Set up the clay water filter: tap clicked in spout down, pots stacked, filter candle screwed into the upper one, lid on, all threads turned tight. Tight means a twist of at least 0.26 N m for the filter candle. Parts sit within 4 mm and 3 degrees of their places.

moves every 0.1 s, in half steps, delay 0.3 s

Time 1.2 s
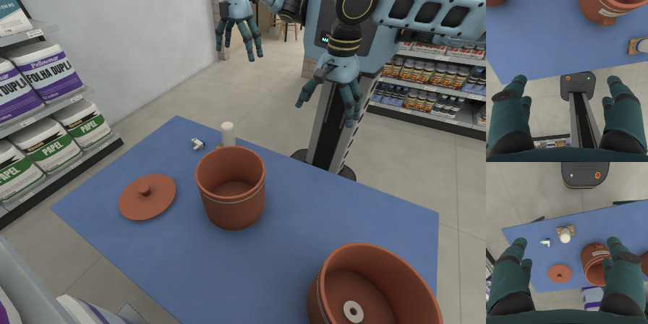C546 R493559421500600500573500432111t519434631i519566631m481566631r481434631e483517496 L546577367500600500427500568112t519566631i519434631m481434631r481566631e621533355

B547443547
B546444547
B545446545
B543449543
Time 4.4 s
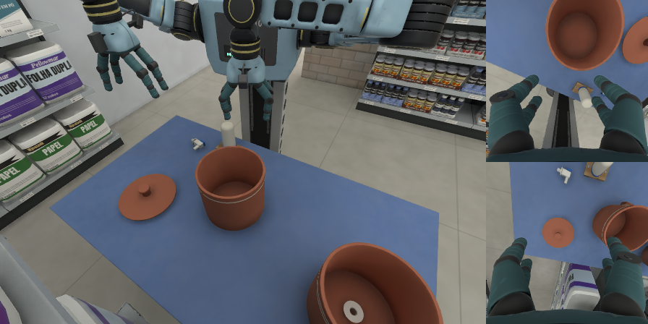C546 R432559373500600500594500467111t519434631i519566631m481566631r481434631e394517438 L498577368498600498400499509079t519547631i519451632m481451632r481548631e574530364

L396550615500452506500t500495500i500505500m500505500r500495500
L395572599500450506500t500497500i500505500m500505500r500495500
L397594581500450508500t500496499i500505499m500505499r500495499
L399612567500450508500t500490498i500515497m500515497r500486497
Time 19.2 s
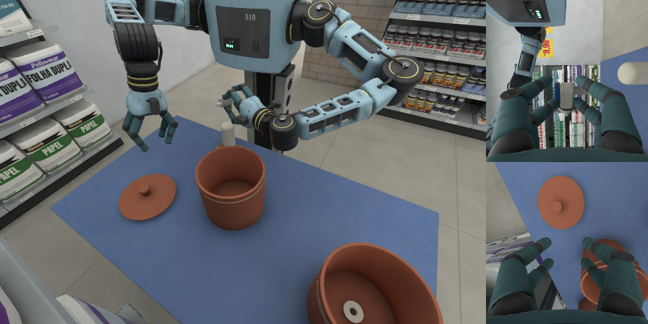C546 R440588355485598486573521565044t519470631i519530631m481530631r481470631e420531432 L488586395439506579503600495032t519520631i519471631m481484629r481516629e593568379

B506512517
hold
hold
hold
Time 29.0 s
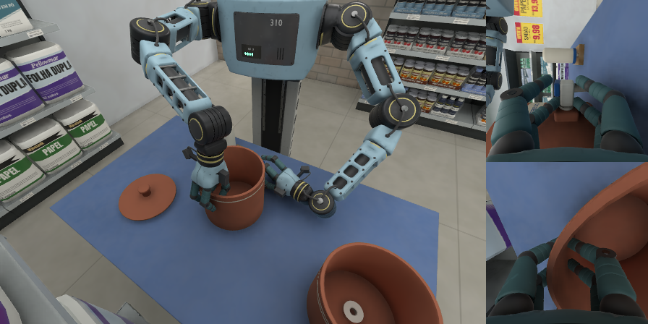C546 R472620331487598483562521576000t519491631i519506630m481507629r481491631e438545403 L508634372430507571508600497032t519520631i519471631m481484629r481516629e595589375

R498496502
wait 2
R498494502t500517492i500476486m500477487r500525486 L502498502m500508497r500492497
R498492502t500499500i500499500m500499500r500499500 L504498502m500501500r500501500
R498490502t500498500i500502500m500502500r500498500 L504498500t500502500i500498500m500498500r500502500
R498484504t500496500i500503500m500503500r500496500 L506498498t500504500i500497500m500496500r500503500
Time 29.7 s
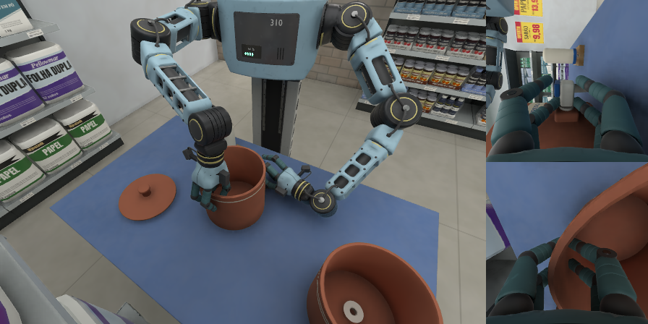C546 R472620331487598484562520576000t519492630i519507630m481507630r481491631e439546402 L508633372430507571508600497032t519520631i519471631m481484629r481516629e596589376

R500460504t500490499i500509499m500510499r500489499 L510494492494500494500i500499500
R498434504t500476499i500524499m500525499r500476499 L518486484486500490500i500504500
R488400508500504498500t499479500i500522500m500522500r500479500 L538472469470502486500t500502500i500504500m500498500r500502500
R470382516502508496500t499487501r500486500 L561458455454508485500r500501500
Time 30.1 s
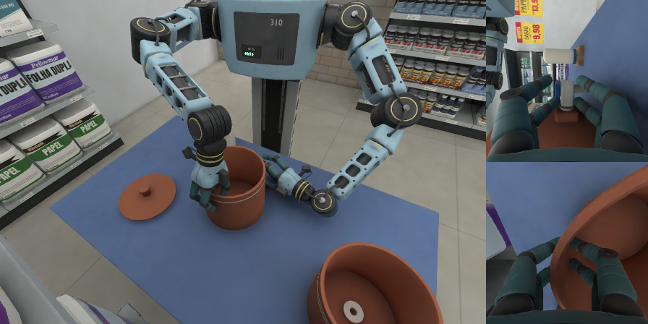C546 R472619331487598484562521576005t519489631i519511631m481511631r481489632e438545403 L509633372430507571508600497034t519521631i519471631m481482629r481519629e596588376

R434396533504514494500 L587444443436516491500t500502500m500497501r500503501
R397428549506520492500t500499500i500502500m500502501 L605434435422524499500i500501500m500496501r500504501
R367466560506526490500 L617430426414530505500m500496502
R351488566508528488500e401492573 L619428420412536505500r500503501
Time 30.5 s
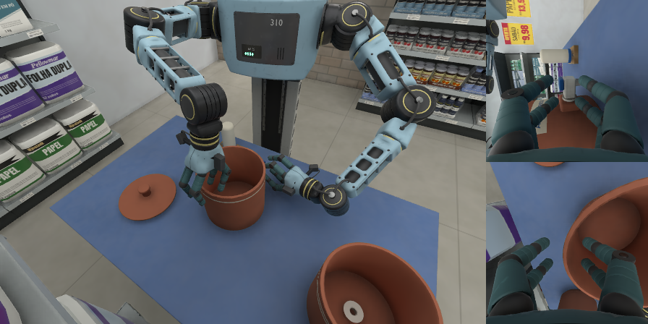C546 R470605332488598484564520574049t519467631i519532631m481532630r481468631e436538405 L515630367432522570514598483036t519525631i519473631m481479629r481521629e602582374

R347506570508530488500 L615428410412540503500m500498501r500502501e544426511
R349522570510530490500 L607428399412544501500e530434506
R357548566510530490500 L597428391414546497500e516448502
R365574562510530492500 L588428383416546493500
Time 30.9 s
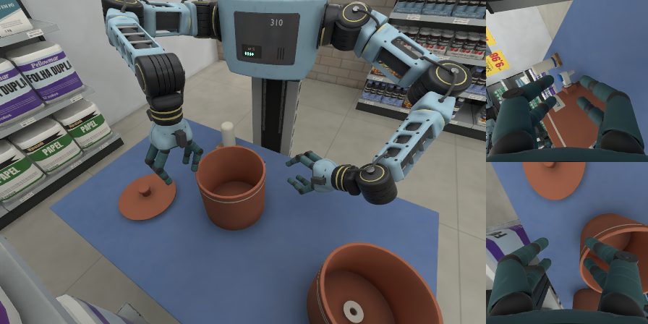C546 R451596340491599488574515566051t518466631i519534631m481534631r481466631e420534414 L533620355441553561508579439036t519526631i519474631m481475631r481524630e614568376

R383598552510528492500 L574428375420548489500
R401614545510528492500 L562428369422548485500
R432606533508524494500 L548430363426548479500
R456584521506518496500 L536434358428548475500
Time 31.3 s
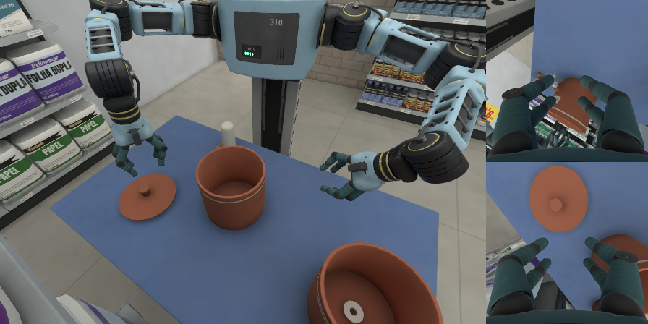C546 R430600350495600493583508555051t519466631i519534631m481534631r481466631e407537427 L549610339453576544491545411036t519526631i519474631m481474631r481526631e619559377

R480550512 L522450358432546471500
L512468366436544471500
L505492394448536473500
L503508428460526479500
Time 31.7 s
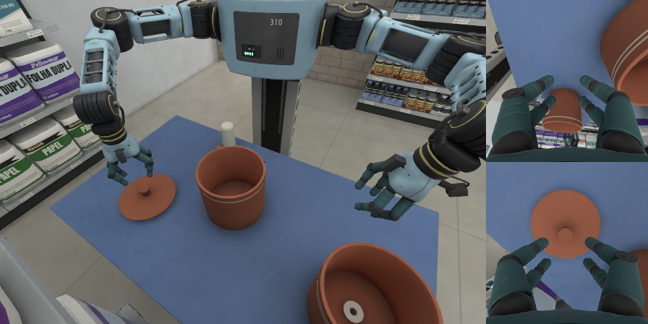C546 R414619357500600500591501541051t519466631i519534631m481534631r481466631e403545431 L560598313471595513465502406036t519526631i519474631m481474631r481526631e614554373

L501512462476514488500
L498508484488508494500
hold
hold
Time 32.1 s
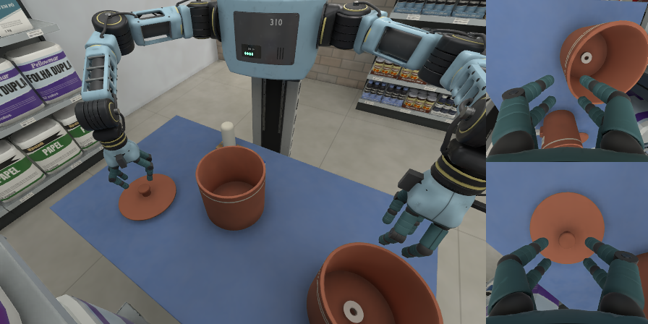C546 R413623357500600500592500539051t519466631i519534631m481534631r481466631e403546431 L563595293485598488444482419036t519526631i519474631m481474631r481526631e606552367

hold
hold
hold
hold
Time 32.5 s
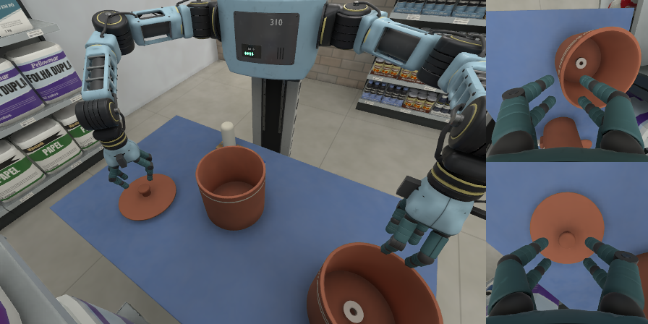C546 R413622357500600500592500539051t519466631i519534631m481534631r481466631e403546431 L563596291487598484441479422036t519526631i519474631m481474631r481526631e605552367

R502500502
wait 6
L502516502t500495500i500505500m500505500r500495500
L502538504500498500500
L502576504t500495500i500505500m500505500
L500602502498498500500t500493498i500511497m500510497r500490497
L500614502t500499500i500502500m500501500r500499500
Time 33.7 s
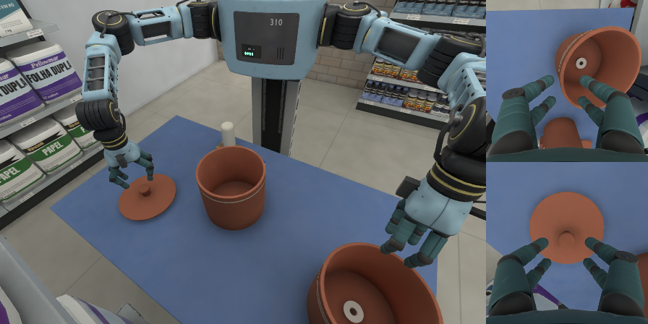C546 R413623357500600500592500539051t519466631i519534631m481534631r481466631e403546430 L562596291487598484441479422036t519526631i519474631m481475631r481526631e605552367

L500606502
R500500502 L500578504
L502548504
L502522502
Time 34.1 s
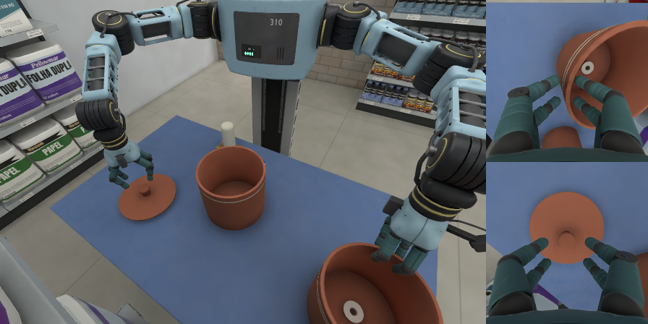C546 R413623357500600500592500539051t519466631i519534631m481534631r481466631e403546430 L563609291488598483442479421020t519518630i519482630m481482630r481518630e606557368

hold
L500500502
hold
hold
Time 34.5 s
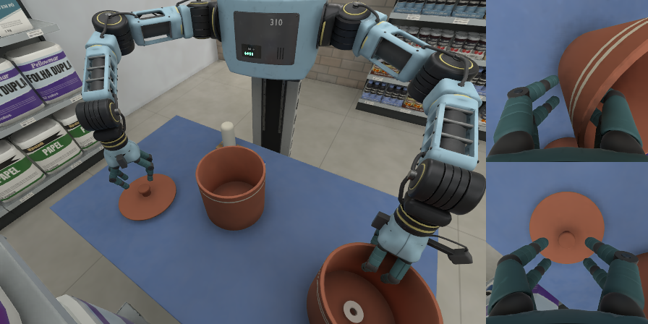C546 R413623357500600500592500539051t519466631i519534631m481534631r481466631e403546430 L563622291488598483442479422024t519520631i519480631m481480631r481520631e605561368

hold
L500498502498500502500t500495500i500505500m500504500r500496500
hold
L500498504496500504500t500495500i500505500m500505500r500496500
L500498504496500504500t500495500i500505500m500505500r500496500
L502498504494500504500t500495500i500505500m500504500r500496500
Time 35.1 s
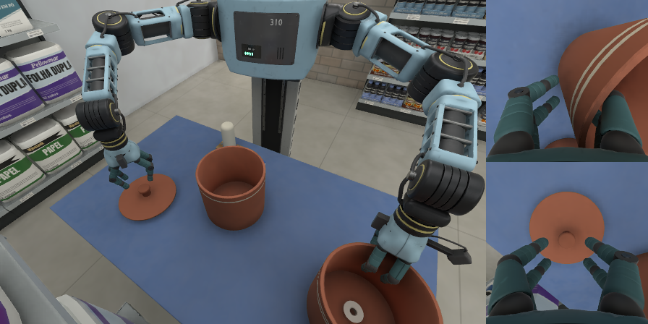C546 R413623357500600500592500539051t519466631i519534631m481534631r481466631e403546430 L563623291487598483442478422020t519518631i519482631m481481631r481519631e605561368

Lt500495500i500505500m500504500r500496500
L502500502496500502500t500499500i500505500m500505500r500496500
Lt500501500i500505500r500496500
Li500500499m500505500r500496500
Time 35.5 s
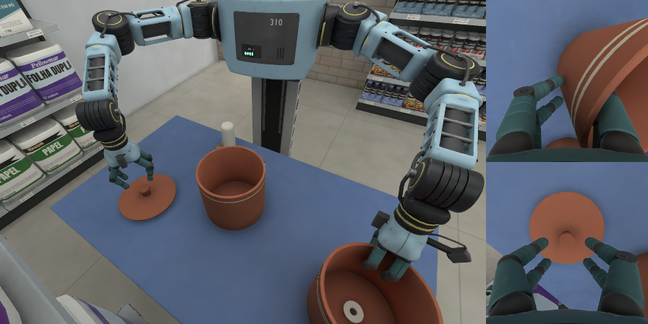C546 R413623357500600500592500539051t519466631i519534631m481534631r481466631e403546430 L563623291485597481442476422009t519513631i519487631m481486631r481515631e607561369

Lt500492497i500509496m500508497r500492497
Lt500479490i500526484m500524485r500474485
Lt500470482i500539471m500537471r500461471
L500496504498500502500t500469479i500541466m500540466r500459466
L500490504496500504500m500539467
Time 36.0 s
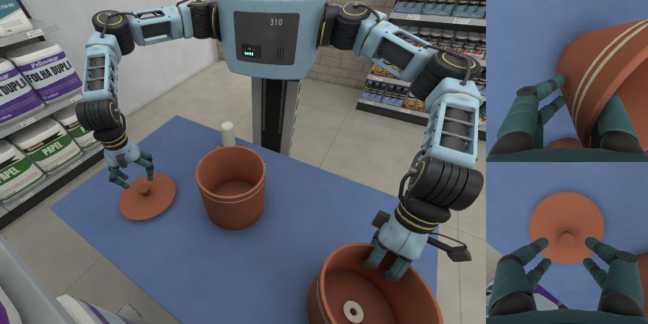C546 R413623357500600500592500539051t519466631i519534631m481534631r481466631e403546430 L563623291485597479442474423006t519512631i519491631m481491631r481512631e608561370

L500478504492500506500i500539467m500538468e516488508
L500460504490502508500t501470480
L496434508490504508500
L490404514492510506500
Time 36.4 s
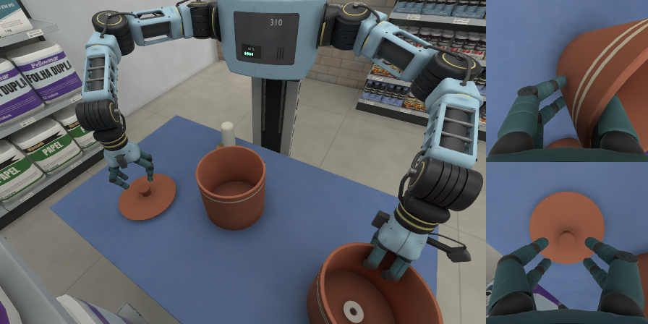C546 R413623357500600500592500539051t519466631i519534631m481534631r481466631e403546430 L563623291484596479442473423001t518510630i519493630m481493630r481510630e608561370

L478380524492516506500
L467356538494522504500
L457354547494528506500
L451358553494530506500
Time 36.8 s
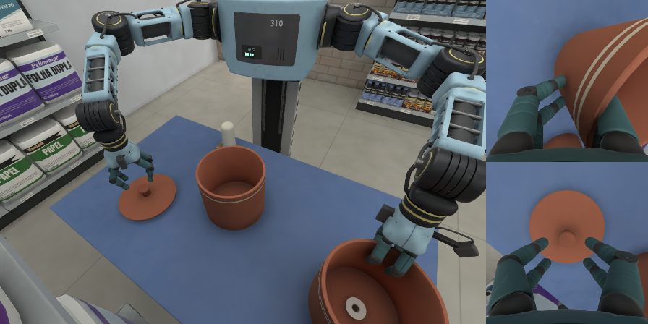C546 R413623356500600500592500539051t519466631i519534631m481534631r481466631e403546431 L563619291483596477442471424001t518509630i519492630m481492630r481509630e611558371

L447370559494530506500
L441378565494530506500
L433388573494532506500
L425402583496532508500
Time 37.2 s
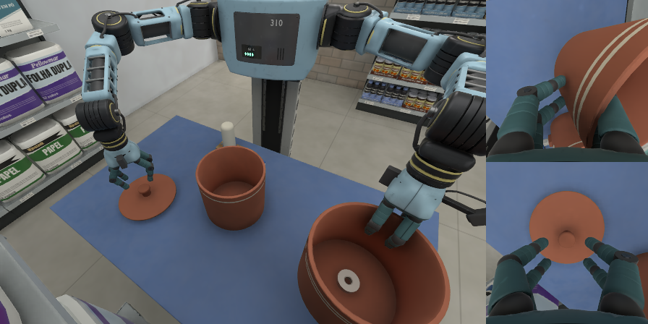C546 R413623357500600500592500539051t519466631i519534631m481534631r481466631e403546431 L557596298480596481431472433001t518509630i519492630m481492630r481509630e612553371

L419418591496532508500
L413436597496530510500
L411450601496530510500e486488492
L407466603496530510500e486494492
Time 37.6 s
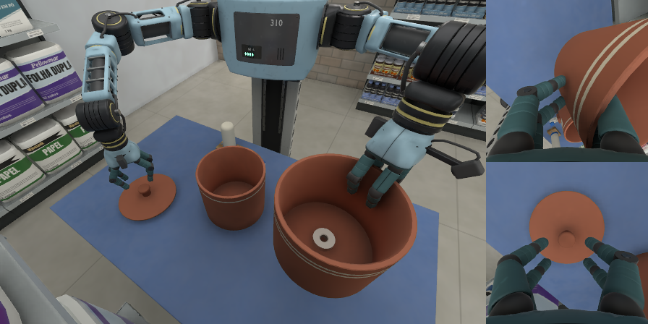C546 R413623357500600500592500539051t519466631i519534631m481534631r481466631e403546431 L547579309478596485420473446001t518509630i519492630m481492630r481509630e610548370

L407474605496532510500e482496490
L407482607496532512500e478500488
L407486605496532512500t501471481m500539467r500460466e472498486
L409490605496530512500e466500484
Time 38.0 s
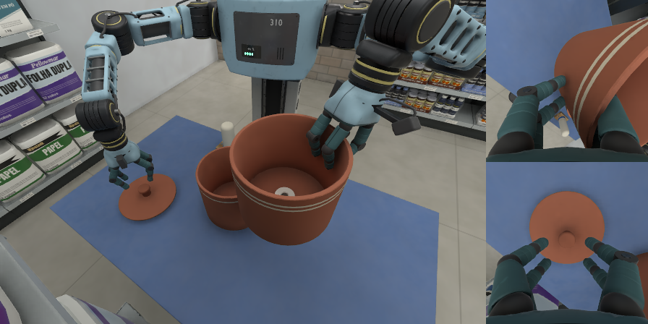C546 R413623357500600500592500539051t519466631i519534631m481534631r481466631e403546431 L532572324476596489412473460001t518509630i519492630m481492630r481509630e607546368

L419494591498528512500e464502484
L437498573498522512500e472506488
L461498547498516512500e486508494
L482496528498508512500e502508500
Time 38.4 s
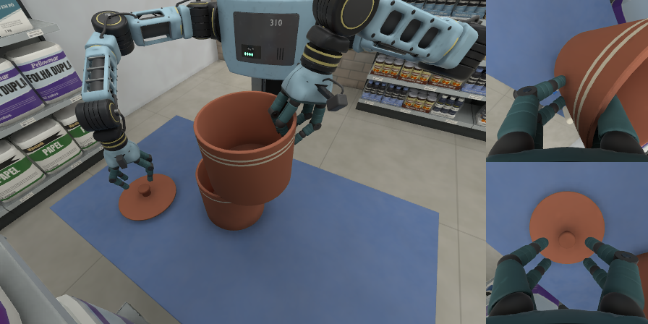C546 R413623357500600500592500539051t519466631i519534631m481534631r481466631e403546431 L516572341473596493407472476001t518509630i519492630m481492630r481509630e601545365

Le510504504
Re502504498
hold
L502486502498500514500
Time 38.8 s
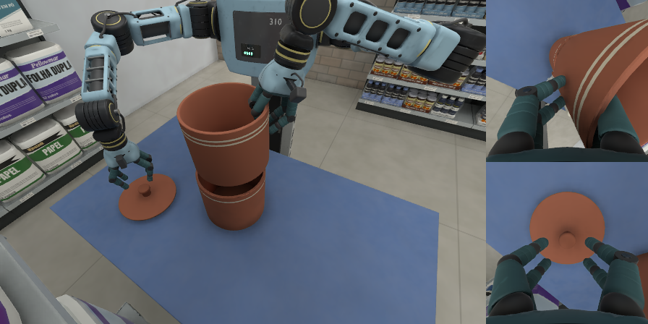C546 R413623357500600500592500539051t519466631i519534631m481534631r481466631e403546431 L508574351472596496405472487001t518509630i519492630m481492630r481509630e595545363

L502488504498500516500
L502488502498500516500
hold
L502490504498500512500
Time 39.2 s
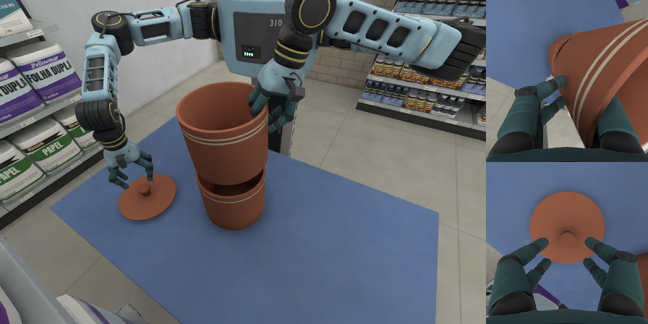C546 R413623357500600500592500539051t519466631i519534631m481534631r481466631e403546431 L508573351472596496405471487001t518509630i519492630m481492630r481509630e596544363

L502490504498500512500
hold
hold
hold
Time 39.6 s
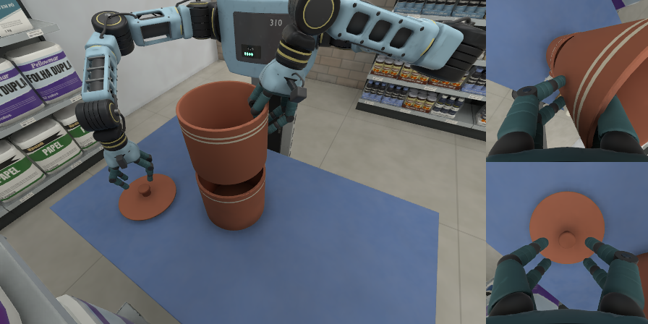C546 R413623357500600500592500539051t519466631i519534631m481534631r481466631e403546431 L507573351469595496406468487001t518509630i519492630m481492630r481509630e597545363

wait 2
L502496504
L502504502
L500516500
L500526500
L500530502
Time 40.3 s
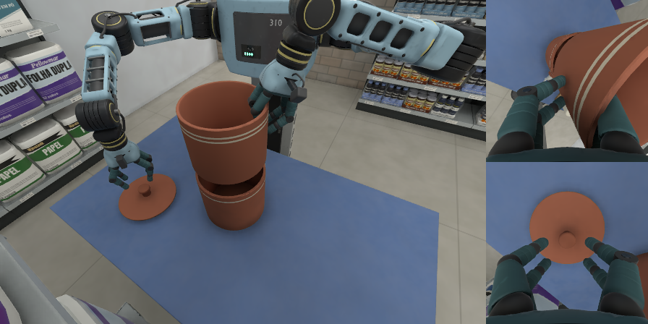C546 R413623357500600500592500539051t519466631i519534631m481534631r481466631e403546431 L507574351468595495406468487001t518509630i519492630m481492630r481509630e597545363

L502528504
L502524504r500460465
L502520504500500508500
L502516504500500506500
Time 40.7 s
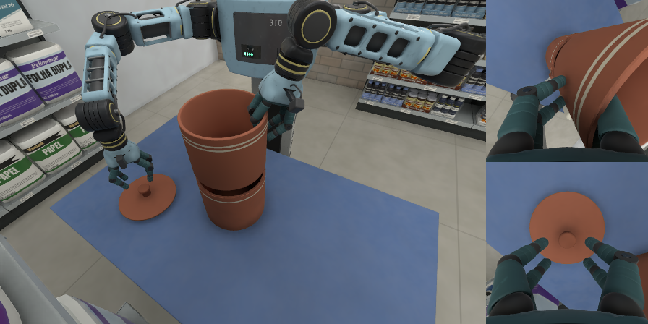C546 R413623357500600500592500539051t519466631i519534631m481534631r481466631e403546431 L507579350468595495406468487001t518509630i519492630m481492630r481509630e598547363

L502512504500500504500
L502506502500500504500
L502504502500500504500
L502504502
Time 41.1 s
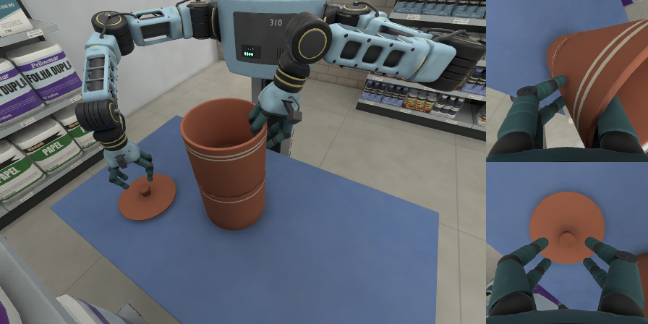C546 R413623357500600500592500539051t519466631i519534631m481534631r481466631e403546431 L507585350469595496406469487001t518509630i519492630m481492630r481509630e598550364

hold
hold
hold
L502510502502500494500t500482490i500527483m500527483r500472481
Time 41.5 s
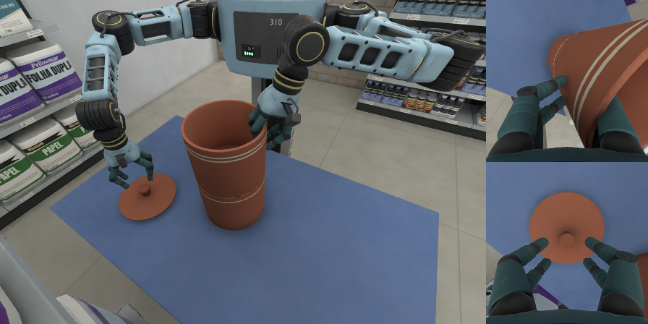C546 R413623357500600500592500539051t519466631i519534631m481534631r481466631e403546430 L507585350470595496406469487001t518510630i519493630m481492630r481509630e598550363

L504508502t500497499i500505498m500505498r500495498
L504506502t500502500i500498500m500498500r500502500
L506500502t500503500i500496500m500496500r500503500
L506480502500500502500t500506499i500490500m500491500r500506499
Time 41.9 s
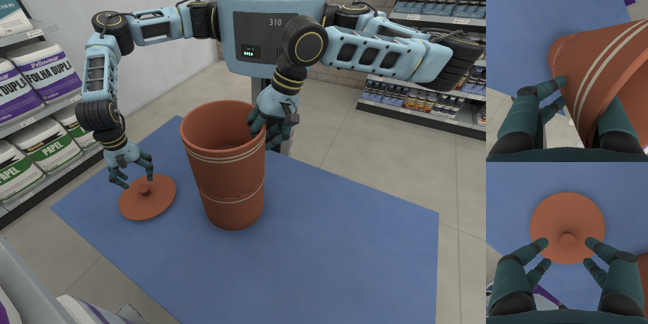C546 R413623357500600500592500539051t519466631i519534631m481534631r481466631e403546430 L506585350470595496406470487001t518510630i519493630m481492630r481509630e597550363

L504454502t500520499i500475500m500477500r500520499
L502412504t501535498i500467501m500468501r500534498
L494382512500498500500t500526500m500473501r500527500
L482378536502492496500t500513500r500516500
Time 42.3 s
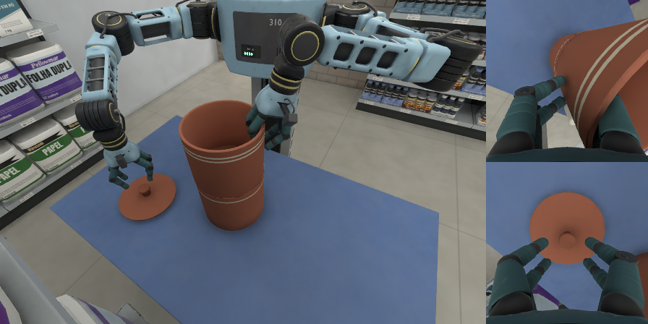C546 R413623357500600500592500539051t519466631i519534631m481534631r481466631e403546430 L506585350473596496405472487008t518514631i519490630m481490630r481514631e596549363

L467394566504486492500m500492500r500505501
L453428599506482488500t500499501i500497500
L442460625508478488500
L436488641508476486500
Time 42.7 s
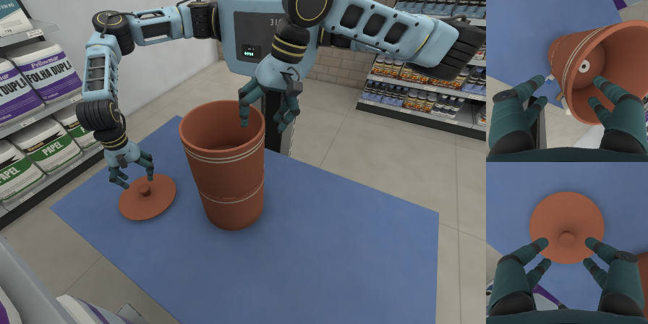C546 R413623357500600500592500539051t519466631i519534631m481534631r481466631e403546430 L506571351472596496405472486069t518545630i519460631m481461631r481542631e592542362

L434510645508476486500
L438534641508476486500
L442562631508476486500
L450590615506474486500
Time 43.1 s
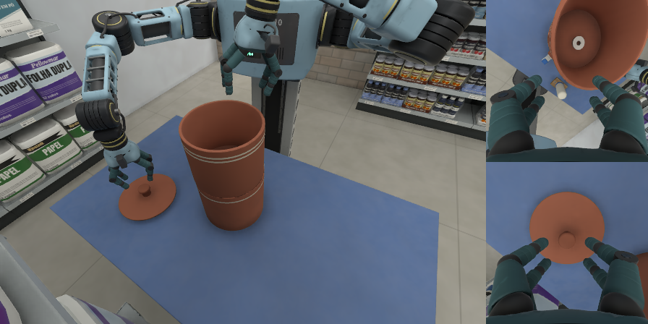C546 R413623357500600500592500539051t519466631i519534631m481534631r481466631e403546430 L497559370479598497406479473072t518544631i519456631m481456631r481545631e578534361

L459616599506474486500
L467632584506474488500
L473642572506476488500
L479646562504476488500
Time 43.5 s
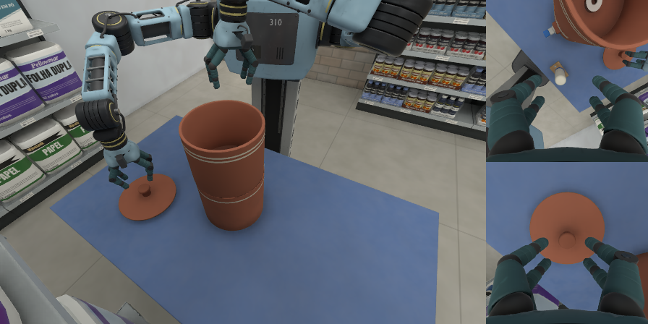C546 R413623357500600500592500539051t519466631i519534631m481534631r481466631e403546430 L487568392489599498409489459072t518544631i519456631m481456631r481545631e560530363

L483642552504478488500
L489616538502482490500
L494584524502486494500
L500548512
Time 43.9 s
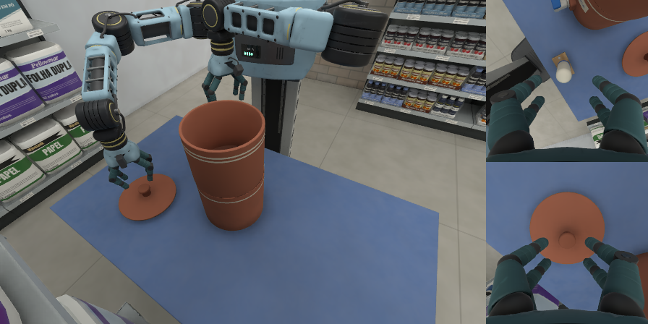C546 R413623357500600500592500539051t519466631i519534631m481534631r481466631e403546430 L481590405497600499416497446072t518544631i519456631m481456631r481545631e547537365

hold
hold
hold
hold
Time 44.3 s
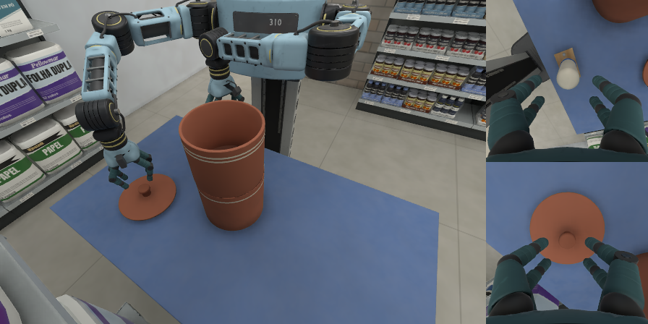C546 R413623357500600500592500539051t519466631i519534631m481534631r481466631e403546430 L479606410502600500421502438072t518544631i519456631m481456631r481545631e541544367

hold
hold
L504500500
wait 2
L502498500
hold
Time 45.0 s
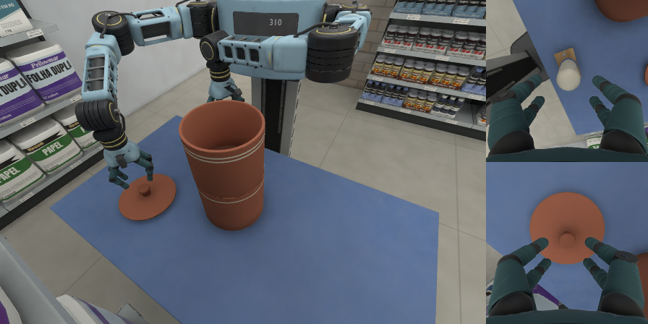C546 R413623357500600500592500539051t519466631i519534631m481534631r481466631e403546430 L480607410502600501421502438072t518544631i519456631m481456631r481545631e541544367

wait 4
L502520502t500496500i500505500m500505500r500496500
L500544502500500502500
L500574502498500504500t500496500i500505500m500505500r500496500e496526500
L500590500t500495500i500505500m500505500r500496500e496532500
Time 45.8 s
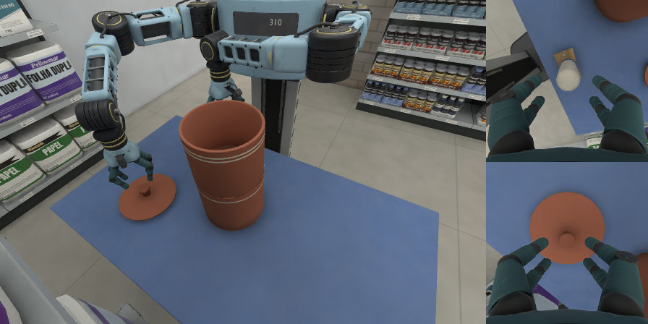C546 R413623357500600500592500539051t519466631i519534631m481534631r481466631e403546430 L480607410502600501421502438072t518544631i519456631m481456631r481545631e541544367

L502578500t500495500i500505500m500505500r500496500
L504552500t500495500i500505500m500505500r500496500
L502524502t500495500i500505500m500505500r500496500
Lt500495500i500505500m500505500r500495500
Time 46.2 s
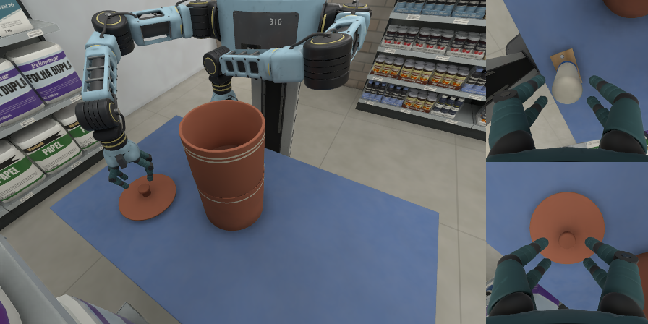C546 R413623357500600500592500539051t519466631i519534631m481534631r481466631e404546430 L479619410501600500421500438061t518538631i519462631m481462631r481540631e540548367

L502502502t500495500i500505500m500505500r500495500
Lt500495500i500505500m500505500r500495500
Lt500495500i500505500m500505500r500495500
Lt500494500i500505500m500505500r500495500
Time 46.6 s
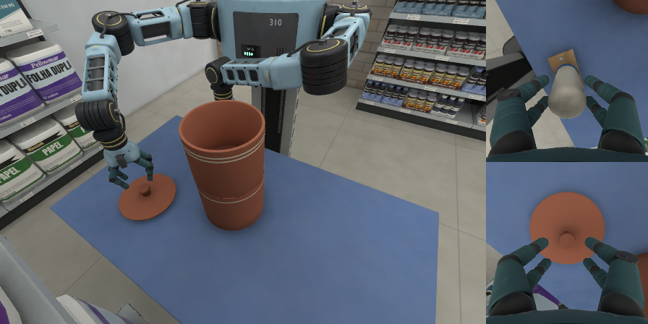C546 R413623357500600500592500539051t519466631i519534631m481534631r481466631e403546430 L479624410500600500421500438049t518532631i519467631m481467631r481536631e540551367

Lt500494500i500505500m500505500r500494500
Lt500494500i500505500m500505500r500494500
Lt500494500i500505500m500505500r500494500
Lt500499500i500505500m500501500r500494500
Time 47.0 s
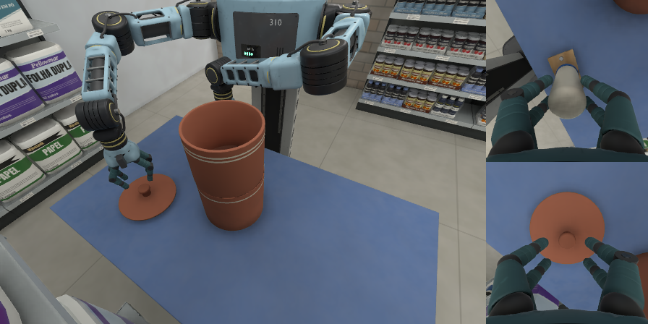C546 R413623357500600500592500539051t519466631i519534631m481534631r481466631e403546430 L479624410500600500421500438037t518526631i519473631m481472631r481530632e540551367

Li500501500r500494500
Lt500494498i500506498m500507498r500494498
Lt500481493i500525490m500527490r500475490
Lt500473488i500537481m500538481r500464481
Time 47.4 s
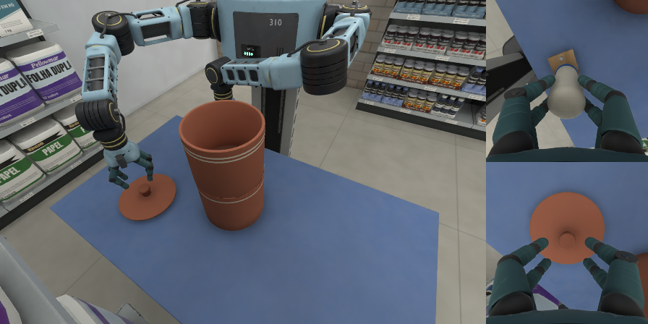C546 R413623357500600500592500539051t519466631i519534631m481534631r481466631e403546430 L479624410500600500421500438031t518523632i519476632m481474632r481525632e540551367

L502500502t500476489r500466483
hold
hold
hold
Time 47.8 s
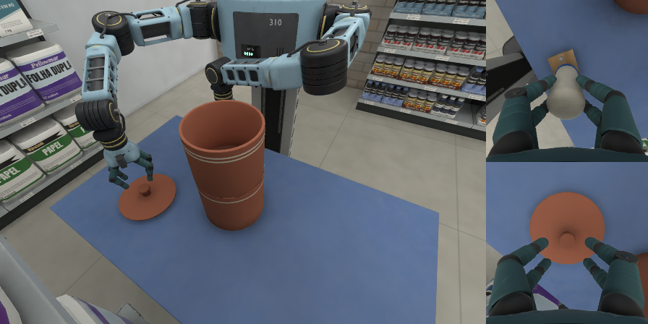C546 R413623357500600500592500539051t519466631i519534631m481534631r481466631e403546430 L479624410500600500421500438026t519520630i519478631m481476631r481522631e540551367

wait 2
L502488500
L502472500500498500500
L504442496500488500500
L504410492500472500500
L504378484500450500500t499477490i500537481m500538480r500465481
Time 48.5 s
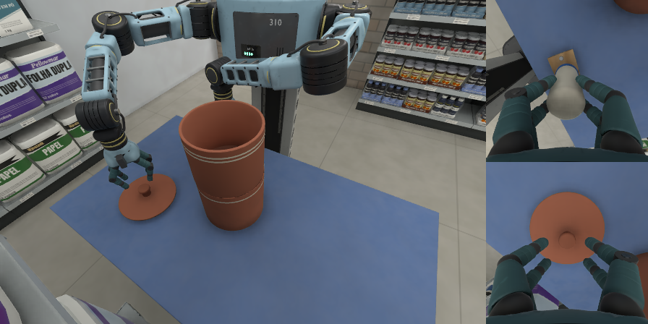C546 R413623357500600500592500539051t519466631i519534631m481534631r481466631e403546430 L479624410500600500421500438025t519519630i519478631m481476631r481521631e540551367

L504358476500432500500t499474488i500540477m500542476r500461478
L504346470500418500500t499471485i500544472m500545471r500457473
L506342466500412500500t499470484i500545470m500546469r500456471
L507342462500410500500
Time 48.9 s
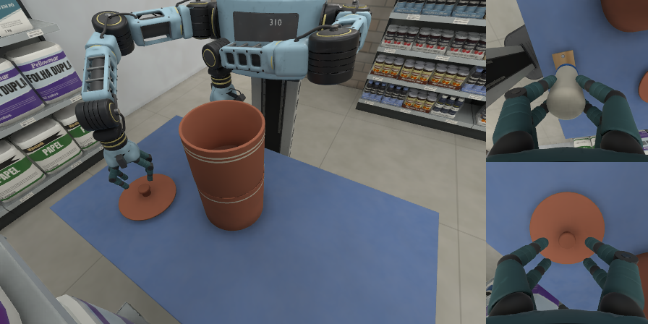C546 R413623357500600500592500539051t519466631i519534631m481534631r481466631e403546430 L479609408500600500434500425025t519519630i519478631m481477631r481521631e542545366

L507342460500410500500
L507342456500408500500
L507344450500408500500
L509350440500408500500e526422528
